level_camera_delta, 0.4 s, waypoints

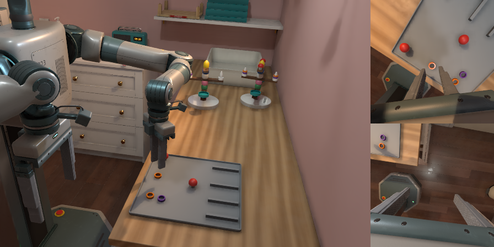R -263 472 531, 0 100 0, -16 0 -99, 128. L -63 626 890, 0 100 0, 58 0 -82, 38. Base. Camera 698, 2 47 88, 100 -5 0

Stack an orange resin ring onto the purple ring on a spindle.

R500500500500500500500 L501554501500514500500 B500500500
